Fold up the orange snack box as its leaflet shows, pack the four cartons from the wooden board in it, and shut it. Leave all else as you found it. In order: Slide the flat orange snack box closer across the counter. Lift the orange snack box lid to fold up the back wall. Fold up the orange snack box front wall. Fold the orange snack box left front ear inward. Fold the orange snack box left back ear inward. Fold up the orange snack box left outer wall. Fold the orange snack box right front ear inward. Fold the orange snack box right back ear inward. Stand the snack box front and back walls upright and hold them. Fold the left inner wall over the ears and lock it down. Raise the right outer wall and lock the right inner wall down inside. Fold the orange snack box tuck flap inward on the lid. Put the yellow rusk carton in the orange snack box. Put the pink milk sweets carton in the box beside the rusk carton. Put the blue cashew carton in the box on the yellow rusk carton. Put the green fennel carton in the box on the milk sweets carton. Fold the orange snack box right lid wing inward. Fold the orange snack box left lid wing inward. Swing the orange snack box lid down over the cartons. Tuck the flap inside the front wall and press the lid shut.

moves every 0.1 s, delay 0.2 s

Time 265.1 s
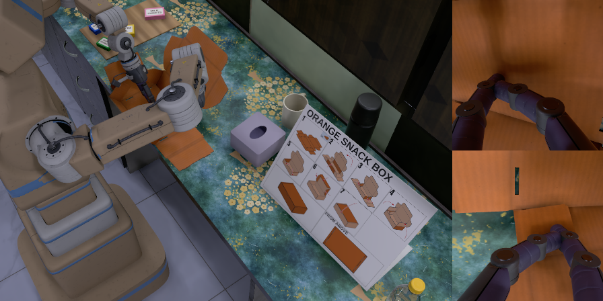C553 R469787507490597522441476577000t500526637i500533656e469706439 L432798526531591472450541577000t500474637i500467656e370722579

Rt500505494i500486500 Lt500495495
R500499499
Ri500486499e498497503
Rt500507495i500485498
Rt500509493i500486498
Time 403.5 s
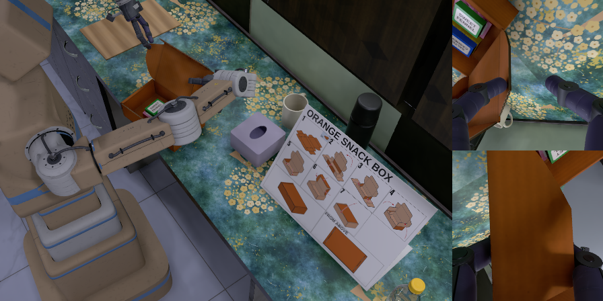C553 R472765519437552558423449462004t500487644i500507643e468716436 L431759561541583463508537592043t500527646i500468646e345696591

Ri500496499 L492504524495510496500i500501501
Rt500507498 L496506523496508497500i500502500
Ri500496499 L498504514498505498500i500502500
L500500504
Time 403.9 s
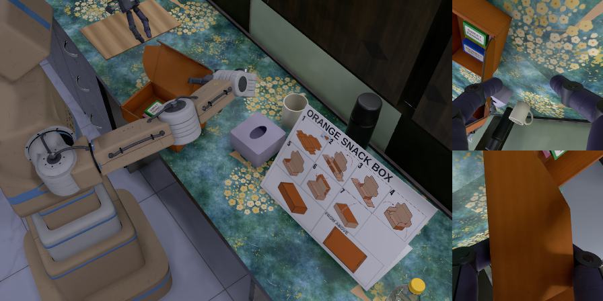C553 R472765519437552558423449462003t500488645i500507643e468716436 L428760570540577451523543587048t500531646i500467647e342700593

hold
Rt500507497i500496499
hold
hold
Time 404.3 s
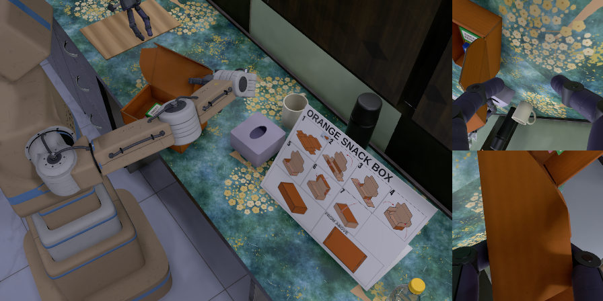C553 R472765519437552558423448462001t500489645i500507643e468716436 L428761572539576449527544586047t500532646i500468647e343700593

R498498497t500508497 L499499498
R498498496
L500499498
hold
hold
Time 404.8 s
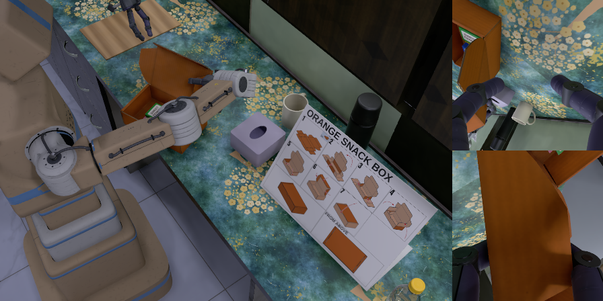C553 R472765519437552558423448462001t500489645i500507644e468716436 L428761572539576449527544586047t500532646i500468647e343700593

hold
Rt500504498i500498499
Rt500499500i500499500
R499498497t500498500i500502500
R499498496t500496500i500505500
R499498496t500490500i500513501
R499498496t500475500i500530502
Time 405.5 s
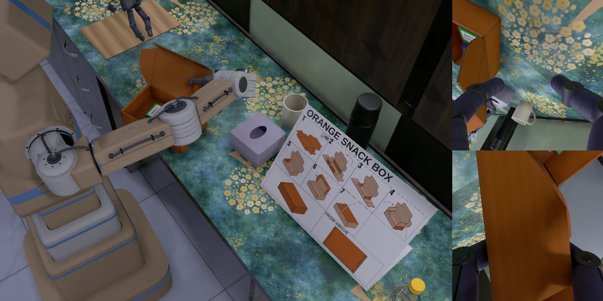C553 R472765519437552558423448462004t500487645i500507644e468716435 L428761572539576449527544586047t500532646i500468647e344700593

R500498496t500471500i500532502
Rt500480500
R500498497i500512501
R500498496
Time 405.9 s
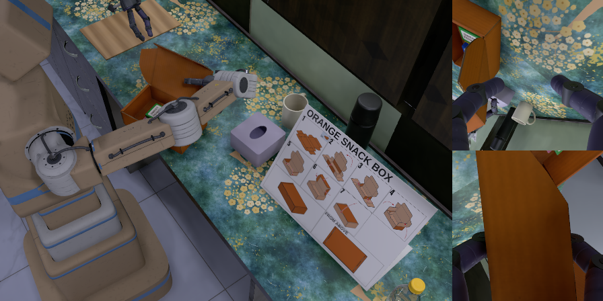C553 R473764518437552558423448462051t500464646i500532646e468716435 L428761572539576449527544586047t500532646i500468647e344700593

R500498495
R500498495 L499498498
R501497495
R502497494
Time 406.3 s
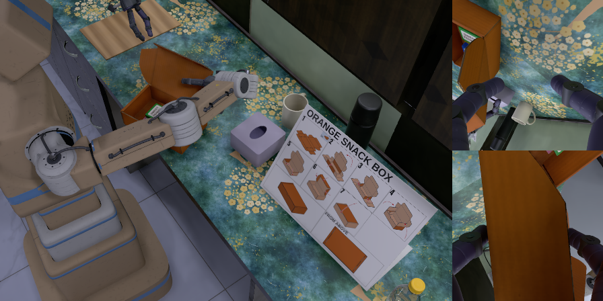C553 R473764517437552558423448462072t500455646i500544647e469716435 L428762572539576449527544586047t500532646i500468647e344700593

R502497494
R502496493
R503496491
R504496490
